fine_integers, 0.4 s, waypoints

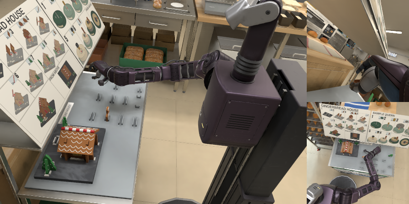R 576 -402 163, 56 -32 -76, 49 -61 62, 16, tips 12 19 104, 13 60 105, 5 37 62, -8 34 55, -18 33 50. Base. Camera 309 603 855, -3 -77 -63, -99 -5 11
57628,-40157,16306,23479,9375,5772,1637,1219,1919,10426,1261,5970,10534,542,3663,6216,-812,3396,5537,-1805,3282,5035,0,0,0

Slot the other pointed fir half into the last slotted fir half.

56363,-45011,14516,21617,11748,388,1628,1233,1912,10428,1220,5902,10527,539,3673,6236,-812,3373,5496,-1790,3283,5046,-4,2,0
